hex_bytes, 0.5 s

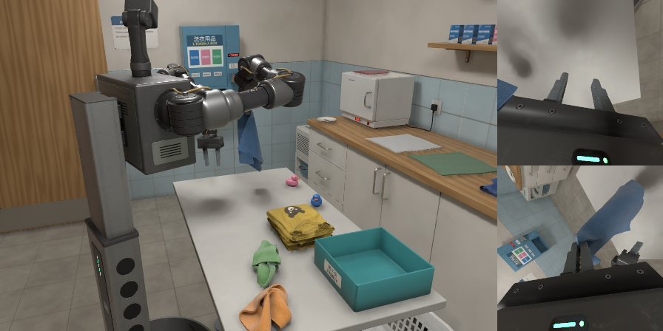R -9 350 1679, 3 71 71, -14 70 -70, 4. L -175 585 1669, 5 100 -7, -96 7 28, 44. Base. Camera 1533, -1 34 94, 100 2 0

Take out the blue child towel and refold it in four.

7FC802803800800800FFF80477478198291459F98D800800800
